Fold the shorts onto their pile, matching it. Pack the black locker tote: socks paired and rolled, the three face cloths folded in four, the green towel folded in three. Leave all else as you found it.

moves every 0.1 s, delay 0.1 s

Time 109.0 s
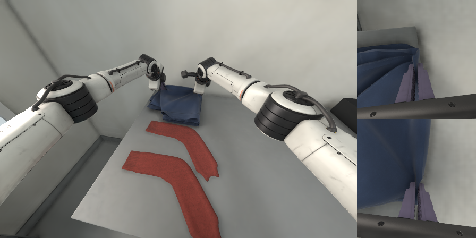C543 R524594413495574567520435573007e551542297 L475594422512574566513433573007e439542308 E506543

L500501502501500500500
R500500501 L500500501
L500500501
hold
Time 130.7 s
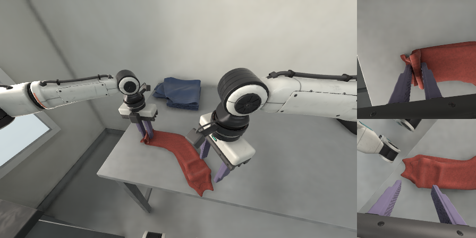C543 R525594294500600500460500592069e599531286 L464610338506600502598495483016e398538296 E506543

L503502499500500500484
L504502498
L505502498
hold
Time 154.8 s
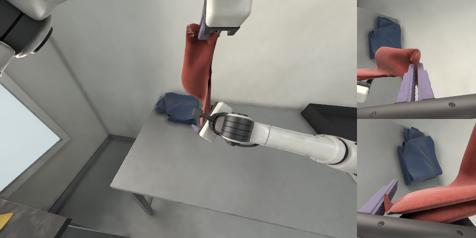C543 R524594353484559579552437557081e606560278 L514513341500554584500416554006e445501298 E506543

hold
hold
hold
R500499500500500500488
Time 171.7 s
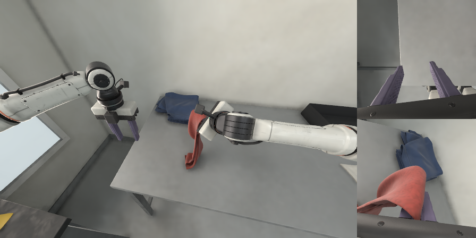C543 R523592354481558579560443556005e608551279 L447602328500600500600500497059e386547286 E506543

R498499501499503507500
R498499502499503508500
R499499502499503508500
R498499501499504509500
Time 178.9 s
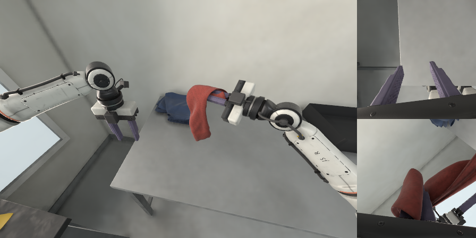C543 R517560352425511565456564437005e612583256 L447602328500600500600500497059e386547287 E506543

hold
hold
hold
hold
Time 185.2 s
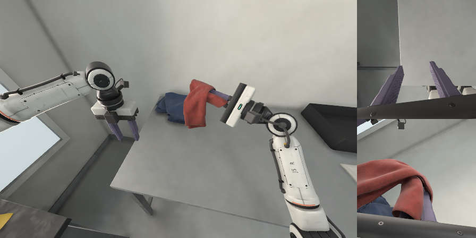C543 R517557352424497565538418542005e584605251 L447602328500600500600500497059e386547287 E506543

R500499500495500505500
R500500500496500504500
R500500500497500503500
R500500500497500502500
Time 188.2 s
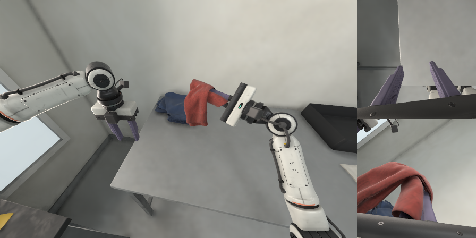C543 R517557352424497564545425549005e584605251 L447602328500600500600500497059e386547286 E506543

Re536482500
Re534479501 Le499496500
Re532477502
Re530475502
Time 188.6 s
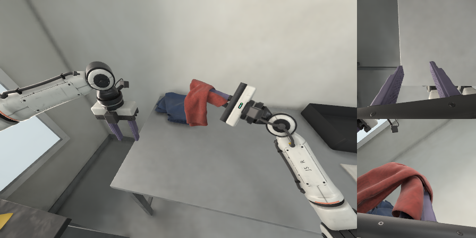C543 R517557352424497565545425549005e599598252 L447602328500600500600500497059e386547286 E506543

Re528474503
Re525474504
Re522473504
Re518474504
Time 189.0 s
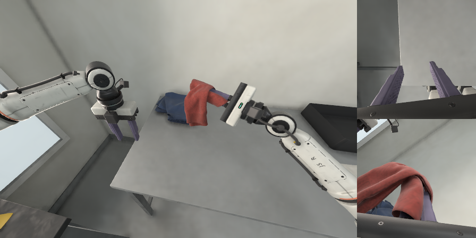C543 R517557352424497565545426549005e613583253 L447602328500600500600500497059e386546286 E506543

R500500500499499501500
R499499500499499502500
R499498500499499503500
R499498501498499505500
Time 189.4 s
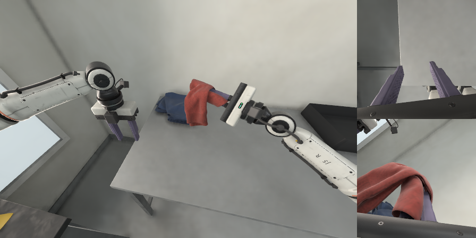C543 R517556352423496564546427550005e616580254 L447602328500600500600500497059e386546286 E506543

R499497501497499507500
R498497501496499509500
R499496501495498510500e494508499
R500496502495498511500e493508500
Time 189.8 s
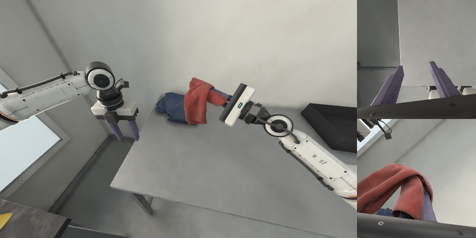C543 R516555353423489562554437556005e613583254 L447602328500600500600500497059e386546286 E506543

R500496503495498512500
R501495503494499513500
R502495503493499514500
R503496504493498515500
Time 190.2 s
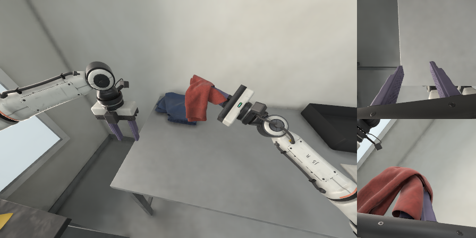C543 R517553354424480562563454562005e608589253 L447602328500600500600500497059e386546286 E506543

R504497505493498515500
R505497506492498515500
R506498506491498516500
R507499507491499516500
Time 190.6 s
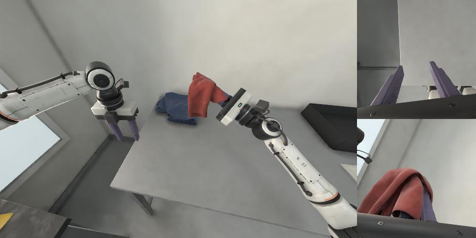C543 R519552356428470562569478569005e600597251 L447602328500600500600500497059e386546286 E506543

R507499507492499516500
R508500507491498516500
R509501508491498515500
R508502507491498514500
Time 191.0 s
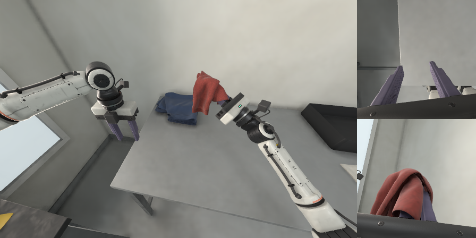C543 R523552360434462565569504572005e593602250 L447602328500600500600500497059e386546286 E506543

R508503507492499514500
R508503506492499514500
R507502505492498513500
R506502505493497512500
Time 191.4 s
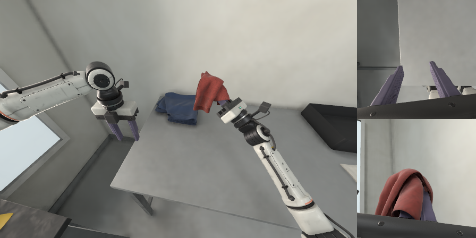C543 R526553362441458569564527572005e589605248 L447602328500600500600500497059e386546286 E506543

R506503505494497511500
R506502504494497511500
R506502503493497512500
R506502503493497512500
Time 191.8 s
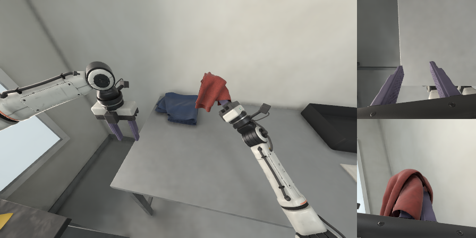C543 R529554364445455570554544571005e585606248 L447602328500600500600500497059e386546286 E506543

R506502503494497512500
R507502504494496513500
R508503504493496513500e490504498
R508504504493496513500e491504498
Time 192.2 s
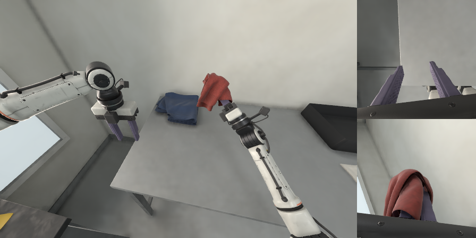C543 R531555366449452572542558569005e583607247 L447602328500600500600500497059e386546286 E506543

R507503504493496514500
R508503504493496514500
R508504504493497514500
R508505505493497514500
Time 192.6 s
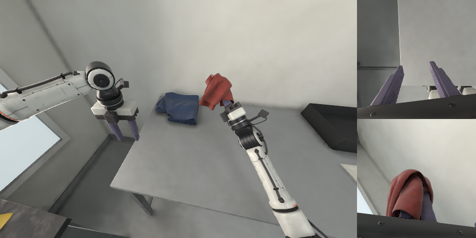C543 R535557368456450575522574563005e579609246 L447602328500600500600500497059e386546286 E506543

R509505505493496514500
R509505505494496513500
R508506504494496513500
R508506504494497513500
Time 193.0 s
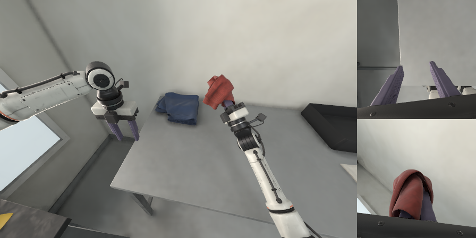C543 R539559370462449577502583556005e577610245 L447602328500600500600500497059e386546286 E506543

R508506504494497513500
R508506504494497512500
R507506504494497512500
R507506504495497511500
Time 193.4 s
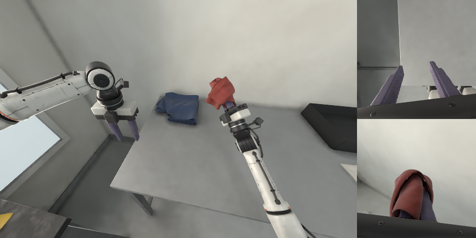C543 R542562372468449580484586548005e575611245 L447602328500600500600500497059e386546286 E506543

R506506504495497510500
R506507504495497510500
R506506503496498509500
R505505503496498508500
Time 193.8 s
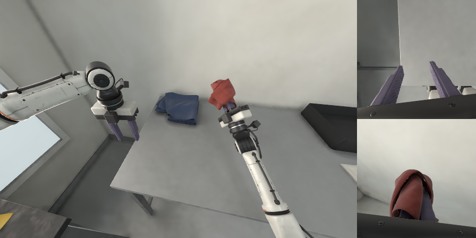C543 R545565373472451582469586541005e574611244 L447602328500600500600500497059e386546286 E506543

R504505503497498508500
R504504502497498507500
R503503501498499505500
R502503501498499504500
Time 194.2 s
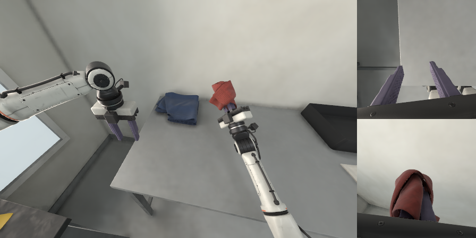C543 R547566374475452584460584537005e573611244 L447602328500600500600500497059e386546286 E506543

hold
R501501501499500502500
hold
hold
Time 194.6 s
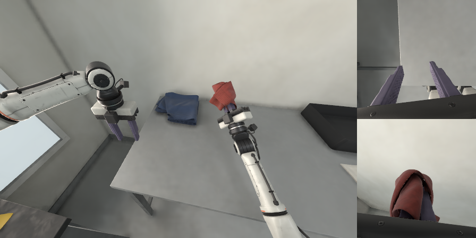C543 R547567374476452585457583535005e572611244 L447602328500600500600500497059e386546286 E506543

hold
R498500499 L502496501500500500503
R497501498499499500500 L505490502500500500507
R495502497 L509482503500498500500
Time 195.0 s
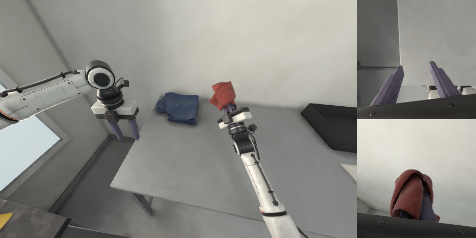C543 R547567374476453585457583534005e573611243 L448600329500600500600500497066e387546287 E506543

R493503495498500500500 L513476504501497500506
R490505494497500499500 L517471505501497499500e513484512
R488506493497500499500e500501496 L519467506501496499506e515476513
R487506492497500500500e490504490 L521464507501496500500e518470513
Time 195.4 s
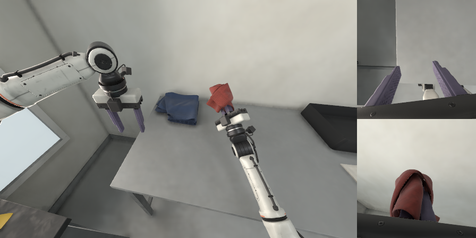C543 R543569372476456586458585532005e572612241 L455587331501600502600499503078e393539293 E506543

R485507491496500500500 L522464508501496500507e520469512
R484507490496501499500 L523466508501496500500e520468509
R483508489496500499500 L524470508501496499505e521472508
R482508489495500499500 L524475507502496499500e521478507
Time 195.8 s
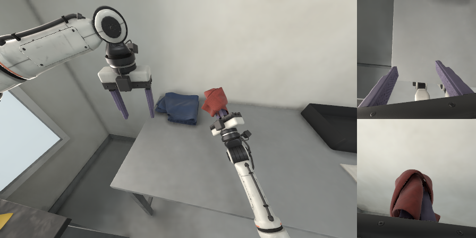C543 R536573367476461589459587527005e566615235 L466572335501600503600499509090e402525297 E506543

R481508489495500499500 L524480507502497500504e521477505
R481509489495500499500 L524486507502497500500e521482505
R482508489495500499500 L526490507502497499504e523489507
R482508490495500499500 L529492508503497500500
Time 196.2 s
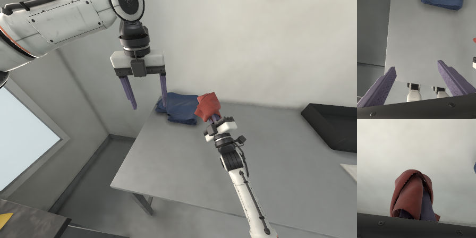C543 R528576363476468592461590521005e563615231 L475566337501600505599499513098e409518299 E506543

R484507491496501499500 L530492508503497500500
R490505494 L519495505502499500500
L506499502
R499500500499499500500
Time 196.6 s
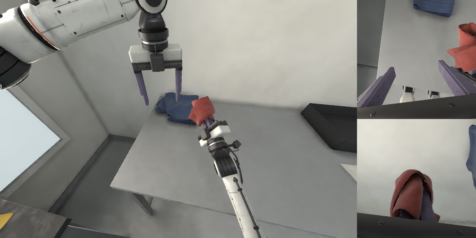C543 R523578359477472593462591518005e558616226 L485563340500600508599499516098e420515302 E506543

Re506500502 L501500500501500500504
R495503497498500500500e502501498 L513497503502499500500
R489506493497501500500e498501495 L526495506503498501500
R491504494e498500495 L522496505502498501500
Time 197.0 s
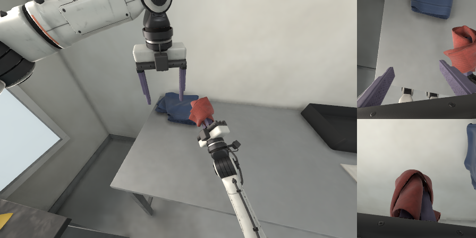C543 R520580358477475594462591515005e558616225 L491562342499599511598499518102e426514303 E506543

R497501498499500500500 L509498502
R498501500 L501499501500500500504
R495502498 L510498503501499500500
R491504495498500499500e502501498 L526496506503498500503
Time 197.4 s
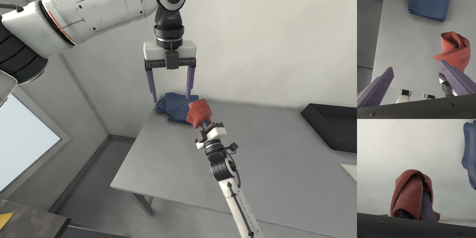C543 R519580357477476594463592514005e558616225 L495561343499599512598499519106e431513303 E506543

R490505493497500499500e506501499 L533495507504498501500
R492504494497500500500e505500499 L532495507504498501500
R494504496e503499499 L527495507503498501500
R495502497499500500500e504500501 L522497506503498501503
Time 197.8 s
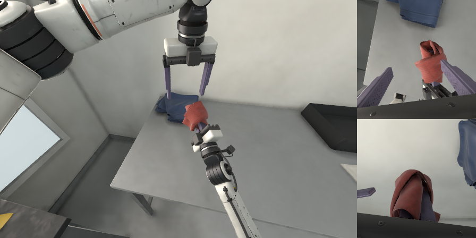C543 R515582354477479595463592511005e559616224 L508559346496599516597500522109e445511303 E506543

Re504500501 L517498504
R499500500 L511498503502499500500
L506499502
hold
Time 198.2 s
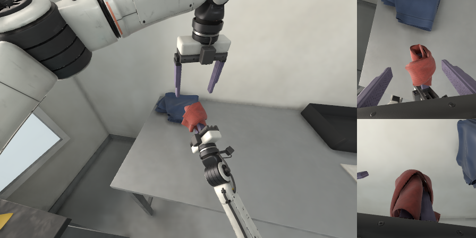C543 R514582354477480595463592511005e559616224 L514558347495598519597500524112e452510302 E506543

R500500500499500500500
hold
hold
hold
